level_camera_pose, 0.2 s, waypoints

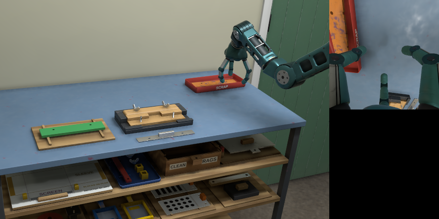R 334 672 1785, 0 100 5, 2 5 -100, 85, tips 0 -51 153, 44 25 153, -44 25 152. Base. Camera 772, 3 43 90, 100 -7 0
R584668696500600505502505400085t500500500i500500500m500500500 B500500500

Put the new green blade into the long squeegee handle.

B459498556
